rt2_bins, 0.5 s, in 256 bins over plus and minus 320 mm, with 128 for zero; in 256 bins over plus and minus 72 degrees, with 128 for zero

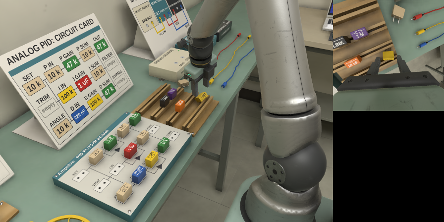R 383 -347 41, 5 -27 -96, -29 -93 24, 48. Camera 51 510 587, 39 -72 -58, -88 -48 0

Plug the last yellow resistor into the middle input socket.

0 128 127 123 128 128 128 144
